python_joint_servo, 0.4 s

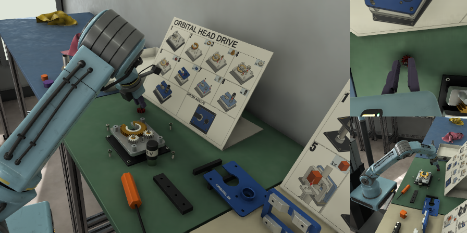R joints -12 44 52 97 -84 56 -121, 506 407 34, 40 17 -90, 39 -92 0, 18. Torso joints 423. Base. Camera 221 -458 542, 36 77 -52, 92 -40 5
arm.servo_j([-0.215, 0.772, 0.911, 1.702, -1.469, 0.971, -2.115])
arm.gripper.move(0.018)
torso.move(0.423)
base.move(0.000, 0.000, 0.000)

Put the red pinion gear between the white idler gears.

arm.servo_j([-0.224, 0.779, 0.902, 1.705, -1.480, 0.964, -2.096])
